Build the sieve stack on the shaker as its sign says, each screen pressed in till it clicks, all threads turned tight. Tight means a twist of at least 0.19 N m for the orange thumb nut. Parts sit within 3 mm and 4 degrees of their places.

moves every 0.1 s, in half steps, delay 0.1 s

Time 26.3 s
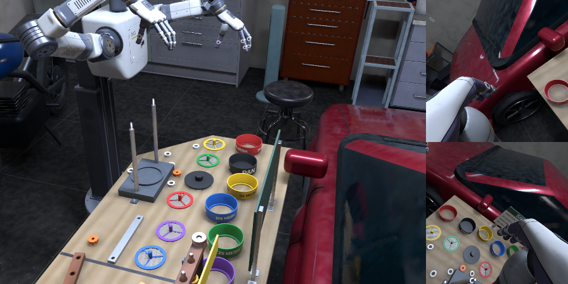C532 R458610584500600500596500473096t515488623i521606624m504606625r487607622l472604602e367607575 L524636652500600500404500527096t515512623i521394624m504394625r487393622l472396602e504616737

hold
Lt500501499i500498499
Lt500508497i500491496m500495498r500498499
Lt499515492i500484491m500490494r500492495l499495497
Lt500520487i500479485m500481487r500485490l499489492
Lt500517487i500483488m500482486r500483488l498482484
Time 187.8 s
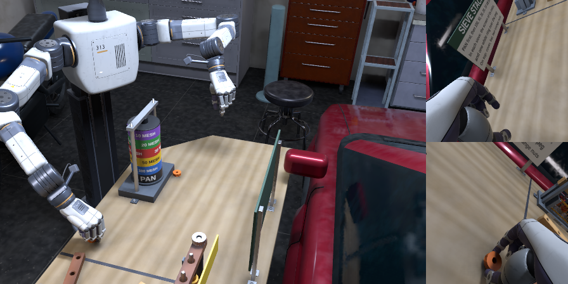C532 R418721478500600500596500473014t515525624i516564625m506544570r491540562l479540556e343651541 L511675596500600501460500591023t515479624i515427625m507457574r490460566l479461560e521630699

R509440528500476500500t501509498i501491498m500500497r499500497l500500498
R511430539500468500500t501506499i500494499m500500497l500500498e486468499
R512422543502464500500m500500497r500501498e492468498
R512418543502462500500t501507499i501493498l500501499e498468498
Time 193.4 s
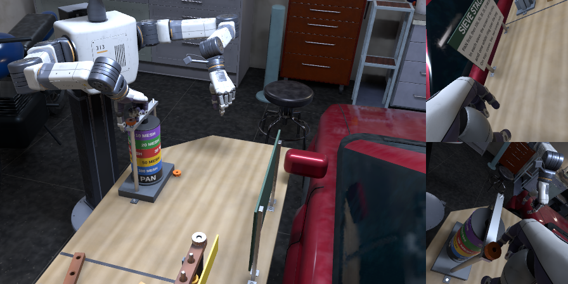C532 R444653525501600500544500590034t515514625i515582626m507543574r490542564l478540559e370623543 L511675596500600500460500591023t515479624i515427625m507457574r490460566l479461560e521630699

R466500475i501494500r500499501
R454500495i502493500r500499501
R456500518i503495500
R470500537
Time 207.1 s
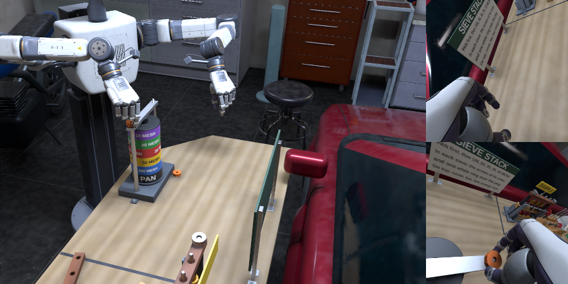C532 R443654531500600500561500421011t515529624i516565626m506544566r491541558l479540553e344604548 L511675596500600500460500591023t515479624i515427625m507457574r490460566l479461560e521630699

R500498500500570500500
R500498500500568500500m500501498r499501499l500501499e564472517
R500498500500570500500
R500498500500568500500
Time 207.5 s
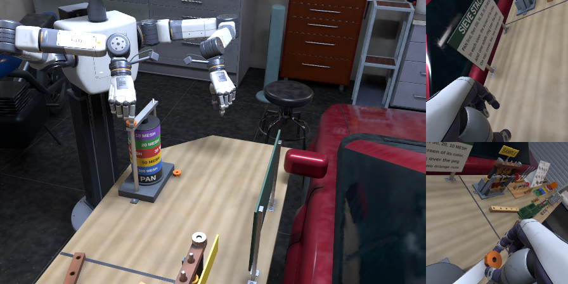C532 R443654531500600500515499401011t515528624i515565626m506544564r490542556l478541551e356597551 L511675596500600500460500591023t515479624i515427625m507457574r490460566l479461560e521630699

R500498500502570500500e566486517
R500498498502568500500
R500498500500568500500
R500498500500568500500
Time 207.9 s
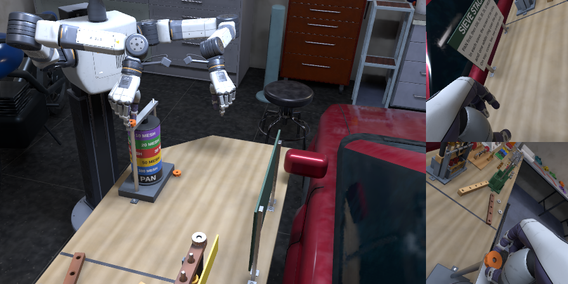C532 R443654531500600500464500407011t514528624i515565626m506545562r490542556l478542551e369594554 L511675596500600500460500591023t515479624i515427625m507457574r490460566l479461560e521630699

R500498500500564500500e554504515
R500498500500540500500
R500498500500514500500
hold
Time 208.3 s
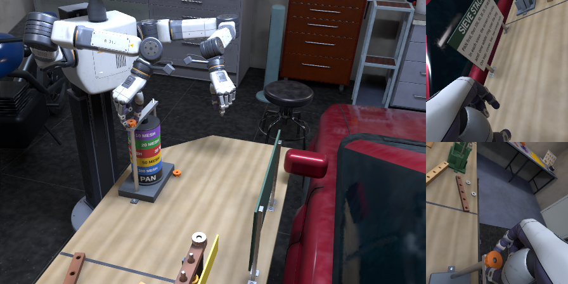C532 R443654531500600499429500430011t514529624i515565626m506545562r490542556l478542551e380595557 L511676595500600500460500591023t515479624i515427625m507457574r490460566l479461560e521630699

hold
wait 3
R498496500t507538482r500501500
hold
R500496500
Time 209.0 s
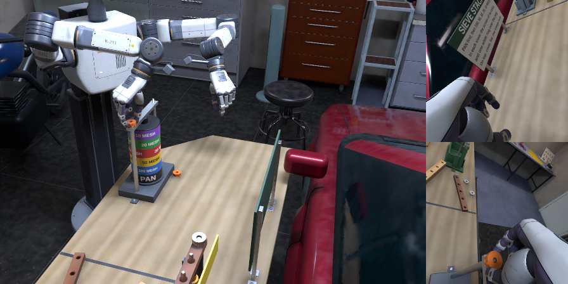C532 R443654531500600500428500430011t514528624i515565626m506545562r490542556l478542551e380595557 L511675595500600500460500591023t515479624i515427625m507457574r490460566l479461560e521630699

hold
hold
R500496500500494500500t503521493i503478492
R500496500500488500500t500501500i500499500
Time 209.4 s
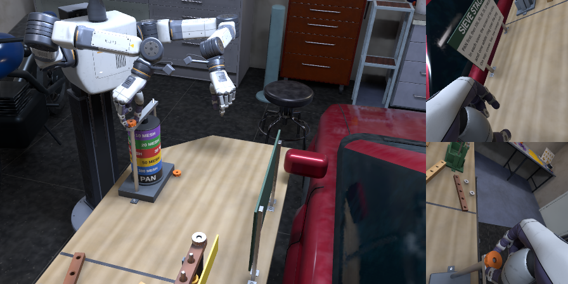C532 R443654531500600500428500430011t515528624i515565626m506545562r490543556l478542551e380595557 L511675595500600500460500591023t515479624i515427625m507457574r490460566l479461560e521630699

R500496500500486500500t500498500i501502500
R500496500500486500500t500497500i501504500
R500498500500488500500t500491499i500510499m500499503r500499502l500499501
R500500500500484500500t500489499i500511499m500499507r500498504l501498505
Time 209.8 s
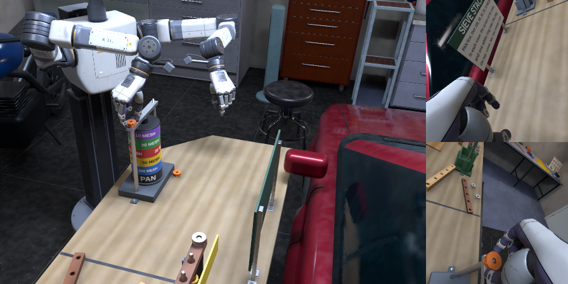C532 R443653531500600500436500423017t515525624i516568626m506545562r490543556l478542551e378595556 L511675596500600500460500591023t515479624i515427625m507457574r490460566l479461560e521630699

R500502500500456500500t500493500i499506500m500499509r500499503l500499504
R498502500500424500500t501499500i500501500r500499506l501498504e435494487
R498500502500408500500m500500505l501499504
R498498502500404500500r500499505l501499504
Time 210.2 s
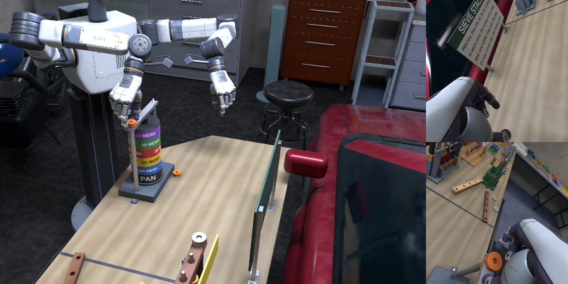C532 R443653531500600499471499404028t515517624i515576625m506543572r490541562l478539556e370594554 L511676596500600500460500591023t515479624i515427625m507457574r490460566l479461560e521630699

R500500500502404500500r500500502e411524476
R500502500502404500500r500500502
R500500500500406500500
R498500500500404500500e426544483
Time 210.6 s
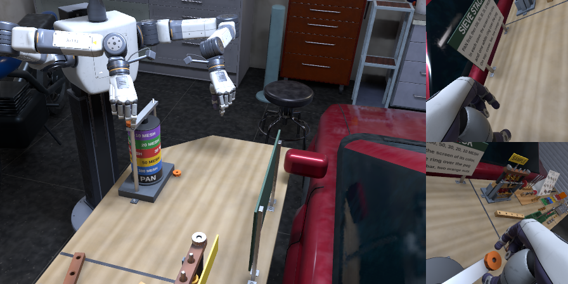C532 R443653531499600500541500409027t515518624i515576625m506543574r490540566l479539559e352599550 L511675596500600500460500591023t515479624i515427625m507457574r490460566l479461560e521630699

R498500500500406498500
R500500500502406498500
R500502498502408500500
R501502496500408500500e494540487
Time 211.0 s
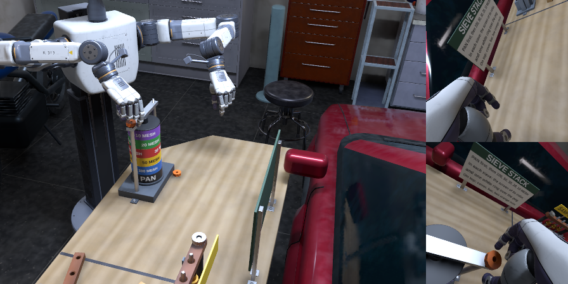C532 R443653531499600500590500456027t515518624i515576625m506543574r490540566l479539559e339609546 L511675596500600500460500591023t515479624i515427625m507457574r490460566l479461560e521630699

R500502498500406500500
R500500500500408498500
R502500500500438498500
hold
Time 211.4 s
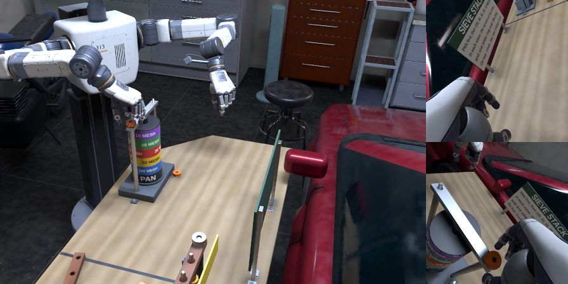C532 R443653531500600500598500519027t515518624i515576625m506543574r490540566l479539559e341617543 L511675596500600500460500591023t515479624i515427625m507457574r490460566l479461560e521630699

hold
R498500502
hold
hold
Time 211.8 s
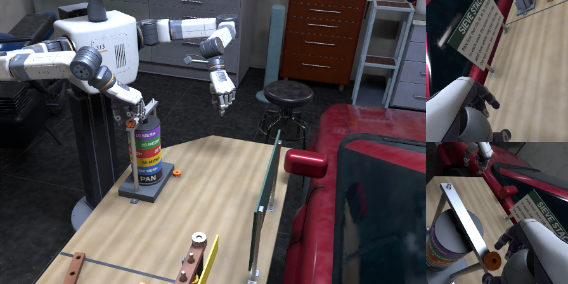C532 R443653531500600500597500524027t515518624i515576625m506543574r490540566l479539559e343618543 L511675596500600500460500591023t515479624i515427625m507457574r490460566l479461560e521630699

R500502498
R500504498
hold
hold
hold
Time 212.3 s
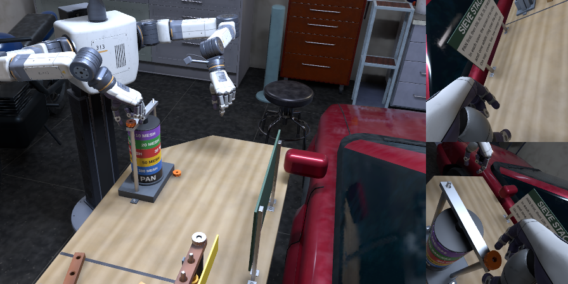C532 R443654531500600500597500524027t515518624i515576625m506543574r490540566l479539559e343619543 L511675596500600500460500591023t515479624i515427625m507457574r490460566l479461560e521630699

R500500502500502500500t500510500i500490500
R500500502500504500500t500511500i500489500
R500500500500504500500t499510500i500489500
R500500500500504500500t499509500
R500500500500504500500t500504499i501493498
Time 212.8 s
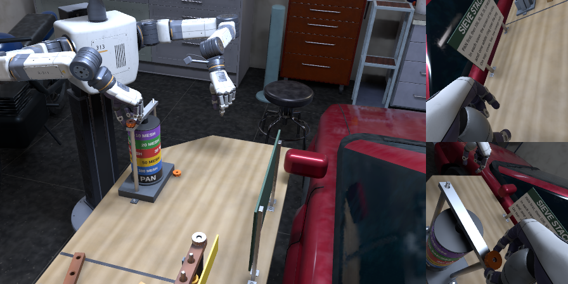C532 R443654531500600500598500522014t515527624i515568626m506543574r490540566l479539559e342619543 L511675596500600500460500591023t515479624i515427625m507457574r490460566l479461560e521630699

R500500500500510500500t502519494i503478492m500500498r500500498l500501498
R500500500500532500500t504533485i506464483m500500497r500500497l501500497e484482507
R498500500500554500500t505537483i507462481m500500497l501500497
R498498500500566500500t505538482i508461480m500500497r500500497l501501497
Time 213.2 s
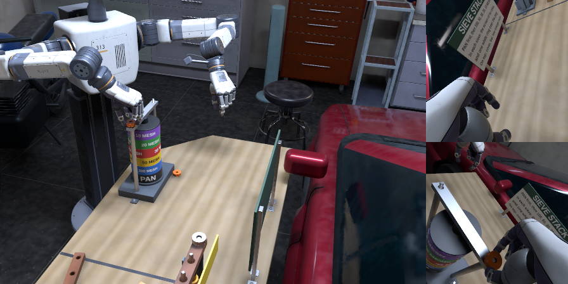C532 R443654531500600500599500510011t515528624i515565625m507543572r490540564l479539557e341617544 L511676595500600500460500591023t515479624i515427625m507457574r490460566l479461560e521630699

R500498500500570500500m500500497r500500497l501500498
R500498500500570500500m500500497l500500498e499462514
R500498500500570500500m500500497r500500497l500500498
R500498498500570500500
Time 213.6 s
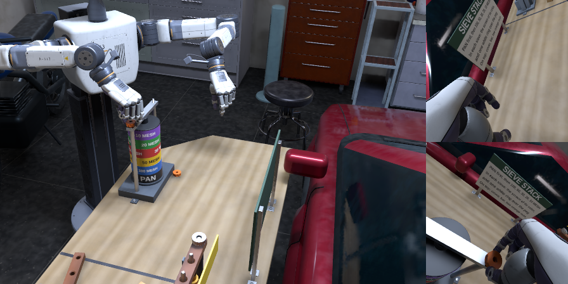C532 R443654531500600500592500461011t515529624i515566625m507543568r490540561l479539554e338610546 L511675596500600500460500591023t515479624i515427625m507457574r490460566l479461560e521630699

R500498498500568500500m500500497r500501497l500501498e530460512
R500500500500570500500
R500500500500570500500
R500498500500570500500m500501498r500501498l500501499
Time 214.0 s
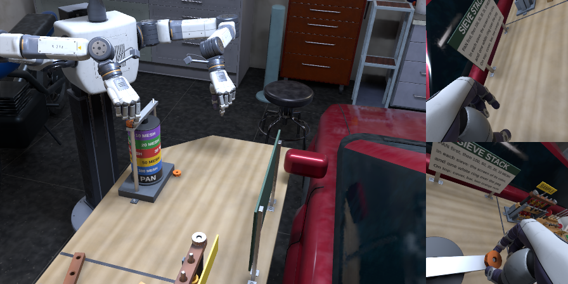C532 R443654531500600500562500421011t515529624i515566625m507543565r490541558l479540552e344602549 L511675596500600500460500591023t515479624i515427625m507457574r490460566l479461560e521630699

R500498498500570500500e558466516
R500500498500570500500
R500498500500570500500m500501499r499502499l500501500
R498498500500570500500e566482519
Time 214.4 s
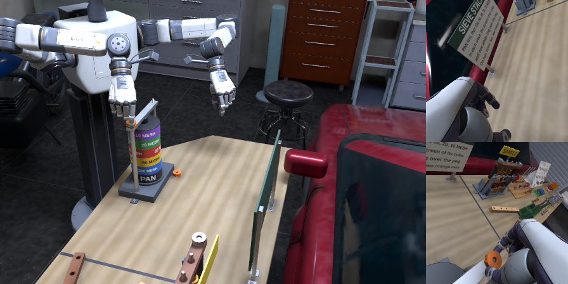C532 R443654531500600500515500401011t515529624i515565625m507544563r490542556l478541551e356596551 L511675596500600500460500591023t515479624i515427625m507457574r490460566l479461560e521630699

R498500498500568500500
R498498500500570500500
R498498500500570500500e562496516
R498500498500568500500
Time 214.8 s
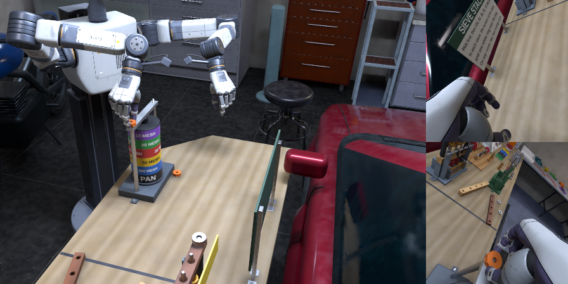C532 R443654531500600500464500407012t515529624i515565625m507545562r490543556l478542551e369594555 L511675596500600500460500591023t515479624i515427625m507457574r490460566l479461560e521630699

R498498500500564500500
R498498500500540500500
R498498500502514500500
R498498500
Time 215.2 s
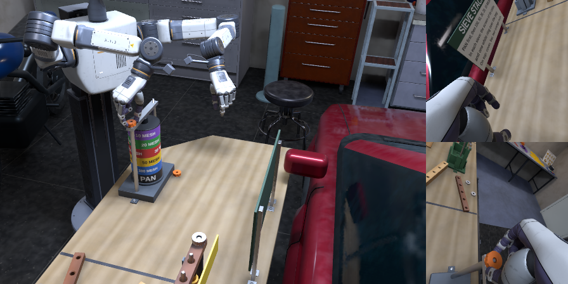C532 R443654531500600499429500430012t514529624i515565625m507545562r490543556l478542551e380595557 L511676595500600500460500591023t515479624i515427625m507457574r490460566l479461560e521630699

R498498500500500500500
Rt505530488i505470487
R498498500500494500500t502511497i502489497
R498498500500488500500t500499500i499501500
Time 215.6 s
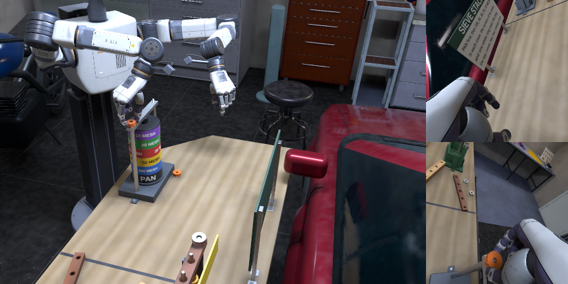C532 R443654531500600500428500431012t514529624i516565625m507545562r490543556l478542551e380595557 L511675596500600500460500591023t515479624i515427625m507457574r490460566l479461560e521630699

R500500500500484500500t500497500i499503500
R500500500500484500500t500496500i499505500
R500500500500488500500t500490500i499511500m500499505r500498504l501498503
R500500500500484500500t501491500i499508500m500498507r500499503l500499503e487492502
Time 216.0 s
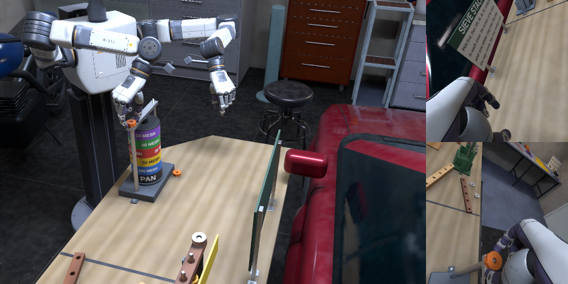C532 R443654531500600500435500424017t514525624i516568625m507545562r490543556l478542551e378595556 L511675595500600500460500591023t515479624i515427625m507457574r490460566l479461560e521630699

R500500500500456500500t501495500i500504500m500499508r500498506l501498505
R498500500500424500500m500500506l500499503
R498500500500406500500t500501500m500500505r500500504e414502479
R498500500500404500500r500500502l500500502
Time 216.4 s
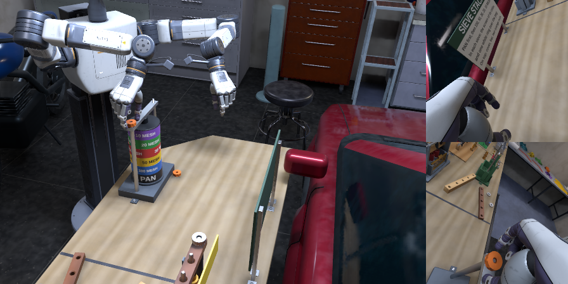C532 R443654531500600500462500407028t515517624i515576625m507544571r490541562l478540556e370594555 L511676596500600500460500591023t515479624i515427625m507457574r490460566l479461560e521630699

R500500500500406500500r500500502
R500500500502406500500r500500502l501500502e412532479
R500500500502404500500r500500502
R500500500500404498500l501500501
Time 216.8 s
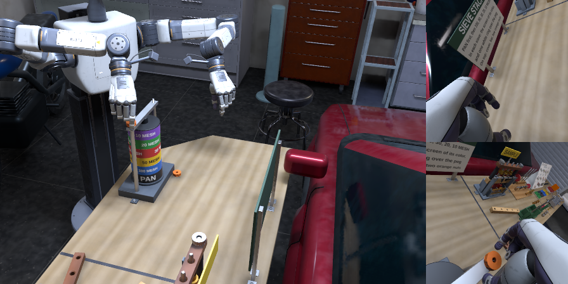C532 R443654531499600500531500405027t515518624i515576625m507543574r490541564l478539558e352598550 L511675596500600500460500591023t515479624i515427625m507457574r490460566l479461560e521630699

R498502500500406498500r500499501l500500501e440546484
R498500500502406500500
R500500500500406500500
R502502498500408500500e494562480
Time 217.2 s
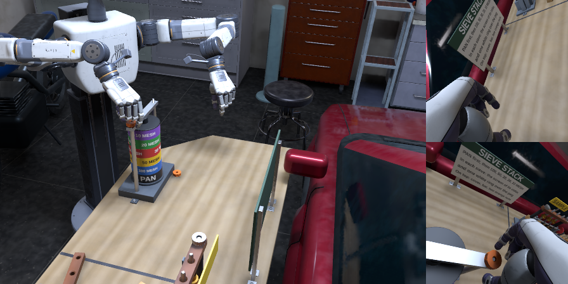C532 R443653531499600500586500449027t515518624i515576625m507543574r490540566l478539559e339608547 L511675595500600500460500591023t515479624i515427625m507457574r490460566l479461560e521630699

R500500498502406500500
R500502498502408500500
R500500500500438498500
hold
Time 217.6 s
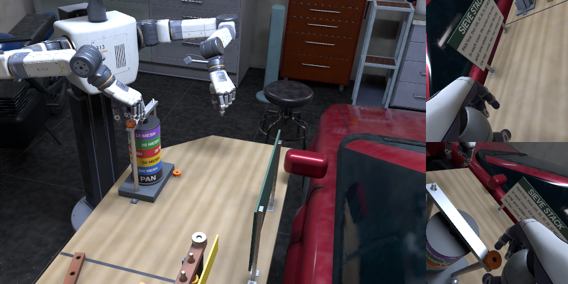C532 R443654531499600500599501514027t515518624i515576625m507543574r490540566l478539559e342619543 L511675595500600500460500591023t515479624i515427625m507457574r490460566l479461560e521630699

hold
R500500502500500500500
Rt500504500i500496500
R502500498500502500500t500512500i500488500
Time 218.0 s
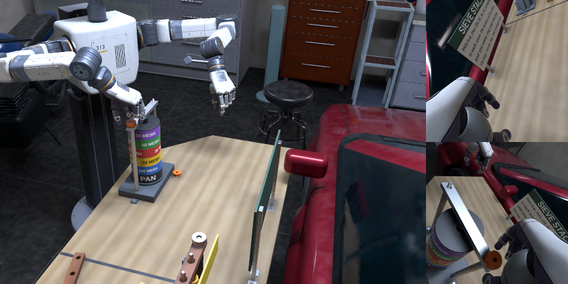C532 R443654531500600500597500524027t515518624i515576625m507543574r490540566l478539559e343620543 L511675596500600500460500591023t515479624i515427625m507457574r490460566l479461560e521630699

R502500498500504500500i500488500
R500500500500504500500t500510500i500488500
R500500502500504500500t501503499i501494498
R500500500500506500500t502519494i503479492m500500498r500500498l501500498
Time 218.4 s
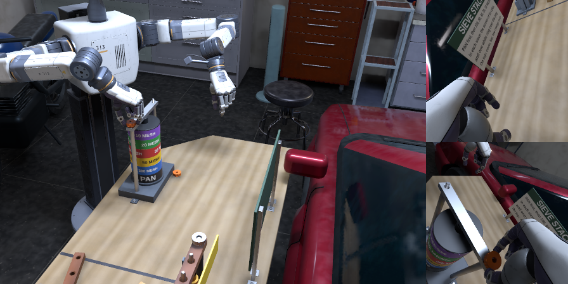C532 R443654531500600500598500522015t514526625i515567626m507543574r490540566l478539559e343620543 L511675596500600500460500591023t515479624i515427625m507457574r490460566l479461560e521630699

R498502500500508500500t504534486i506466484m500500497r500500497
R498500500500528500500t505539482i507463481l501500497
R498498500500554500500t505539482i508462480m500500497r500500497e478474510
R498498502500566500500m500500497r500500497l501500498
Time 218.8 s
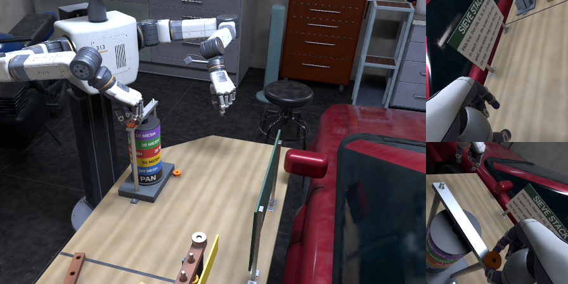C532 R443654531500600500599500512012t514528624i517565625m507544571r490540564l479539557e341619543 L511676595500600500460500591023t515479624i515427625m507457574r490460566l479461560e521630699

R500498500500570500500t508538482i506461480m500500497l501501498
R500498498500570500500i507461480m500500497r500500497l500500498
R498498498498570500500
R498498498500570500500t511538482m500500497r500501497l500500498e518460512
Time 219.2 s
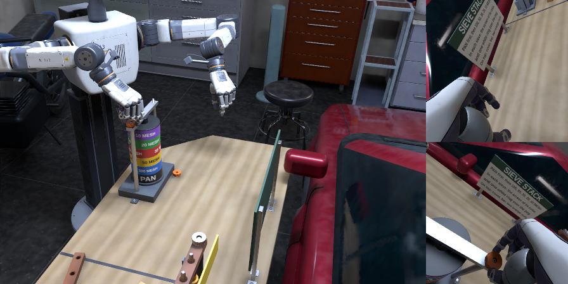C532 R443654531500600500593500463011t510529623i517565625m507544568r490540561l479540554e338613545 L511675596500600500460500591023t515479624i515427625m507457574r490460566l479461560e521630699

R500498498500570500500
R498498500500570502500t514537482m500500497r500501498l500501498
R498498500500568500500
R498498500500554500500t517538482m500501498r500501499l500501499
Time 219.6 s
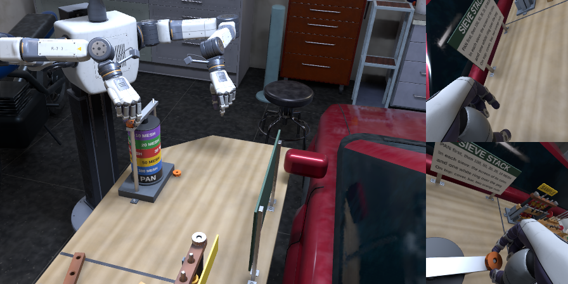C532 R444654531500600500563500423010t507529623i517564625m507544565r490541558l479540552e344605547 L511676596500600500460500591023t515479624i515427625m507457574r490460566l479461560e521630699

R496498499500536500500
R496498499500528502500t521538482i505464481r500501499l500501499e523482507
R496498501502526502500
R498500502500492498500t522539481r499501499
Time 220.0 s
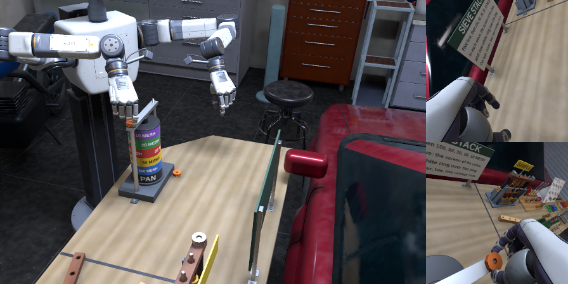C532 R444654531501600499537499407010t505529623i518563625m507545563r490542557l478541551e350601548 L511675595500600500460500591023t515479624i515427625m507457574r490460566l479461560e521630699

R498500502500482498500
Rt523539480
hold
hold
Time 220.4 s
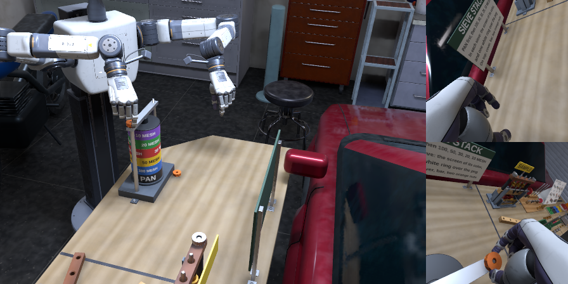C532 R443654531502600499541498409011t507529623i517563625m507545563r489543556l478542551e349602548 L511675595500600500460500591023t515479624i515427625m507457574r490460566l479461560e521630699

R498498502500494500500t515526492i502477491 L491508494500504500500t500507500i500494500
R498498502500486500500t503504500i500496499 L480518486500508500500
R498498502500484500500t499498500i500501500 L472528476500514500500
R498498502500484502500t499497500i501503500 L467536471500518500500t500502500
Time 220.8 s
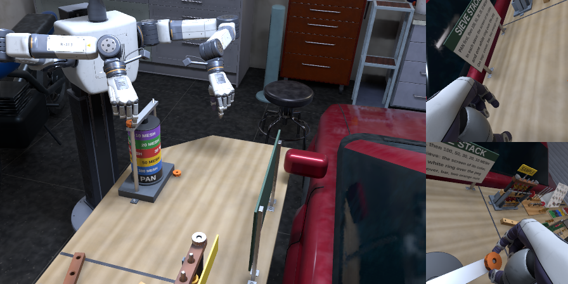C532 R444654531502600499546498411012t508528623i516564625m507545563r489543556l478542551e347603548 L509677594500600500462499593030t515484624i515422626m506457574r490460566l479461560e521631698

R500498500500482500500t501491500i500507500m500500502r500499501l500499501 L460544466500522500500
R500496500500482500500t505489500i500512499m500499506r501497503 L455550459500524500500
R500484500t506493501i499509500r500498506l501498505 L452552456500524500500
R496472497t505498501i499503500m499500506l501499504 L452552456498524500500e493518454
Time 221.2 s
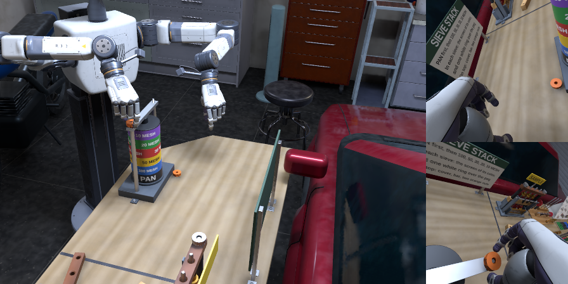C532 R443653531501600499557498418024t509520624i517572625m507544565r490541557l478541551e345605547 L501686587500600501477499597032t515486624i515421625m506457574r490460566l479461560e521635690

R482476486i499499500m499500506r500500503l501499506 L453552458498526500500e493522454
R463490470502502500500t502501500i499499500r500500502 L455550461500526500500e489524451
R446502453502506500500m500500503r500500502l501499503e455514501 L453550458500526500500
R434512440502510502500r500500502l500500502e447518502 L451552458500526500500
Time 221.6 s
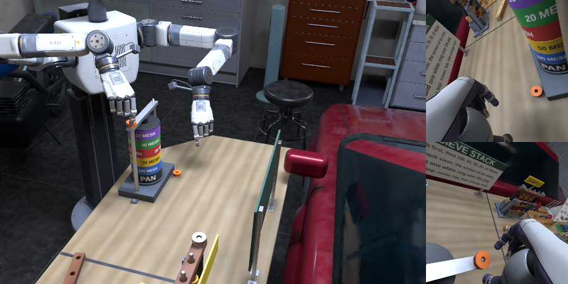C532 R440649528501600499558499418027t514517624i516576625m506544573r490540562l479539558e341605548 L491698578500600501496499600032t515486624i515421625m506457574r490460566l479461560e519640679

R432514434500512502500r500500502 L451554458498526500500
R435514434500516502500r500500502 L453554460498524502500
R444512444500518500500 L460546466500522502500
R452510452500516500500 L467538471500520500500
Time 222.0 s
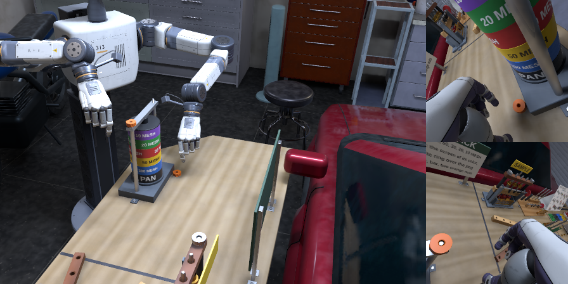C532 R425651514500600500550500413027t515518624i515576625m506544574r490540565l478539560e330610548 L480709569500600500515500599032t515486624i515421625m506457574r490460566l479461560e515646668

R464506464500512502500 L474528479498514500500
R474504475500510502500e489500504 L481520484498510500500
R486502487 L491510492500506500500
R496500497500502500500
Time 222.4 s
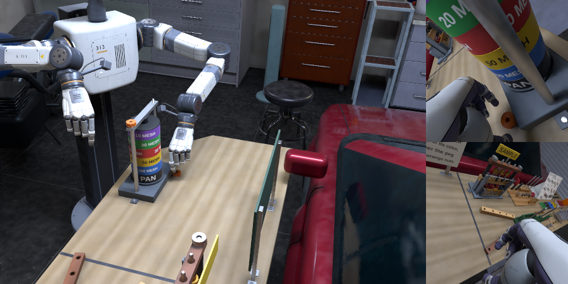C532 R417653506499600500541500409027t515518624i515576625m506544574r490540566l478539560e326613549 L474716564500600500526500596032t515486624i515421625m506457574r490460566l479461560e511651662

hold
hold
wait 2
R502498500
hold
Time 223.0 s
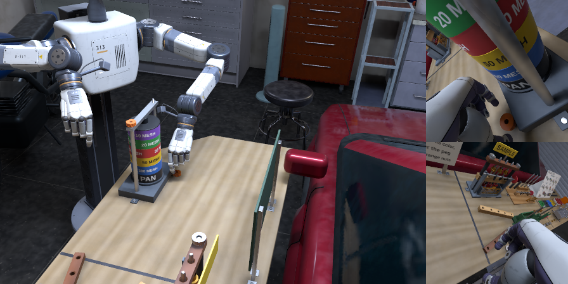C532 R416653506499600500540500408027t515518624i515576625m506544574r490540566l478539560e326613549 L474716563500600500527500596032t515486624i515421625m506457574r490460566l479461560e511651661

hold
hold
L500520498t500494500i500505500
L500538498
L500540500i500505500
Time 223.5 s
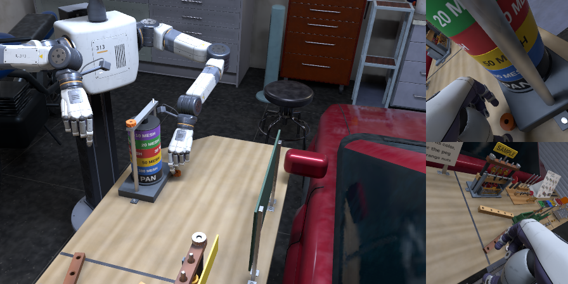C532 R417653506499600500540500408027t515518624i515576625m506544574r490540566l478539560e326613549 L474717563500600500527500596031t515485624i515422626m506457574r490460566l479461560e511652661

L500524500t500496500i500505500
L500514500t500496500i500506500
R500500502 L500504500t500496500i500506500
Lt500496500i500506500
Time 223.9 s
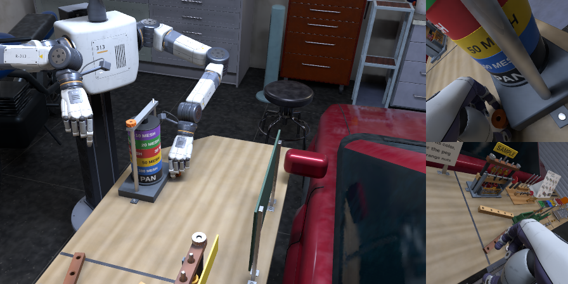C532 R417653506499600500540500408027t515518624i515576625m506544574r490540566l478539560e326613549 L474724563500600500527500596021t515479624i515429626m507457574r490460566l479461560e510655661

Lt500496500i500506500
Lt500496500i500506500
Lt500498500i500504500
Lt500495499i501506498m500500499r500500499
